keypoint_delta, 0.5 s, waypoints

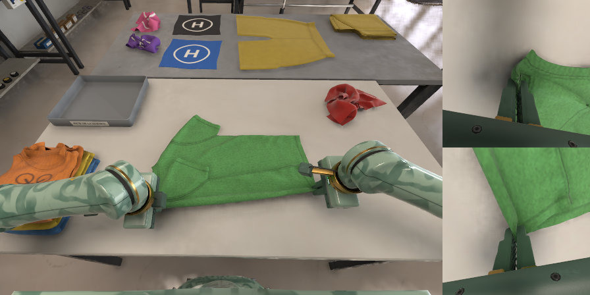R 263 491 214, 1 97 22, 0 -22 97, 4. L -166 490 168, 0 98 20, -1 -20 98, 4. Base. Head 0 54. Camera 515, 0 81 59, 100 0 0

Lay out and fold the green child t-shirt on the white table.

R500500501500502487500499507 L500500501500501494500499503 B500500500
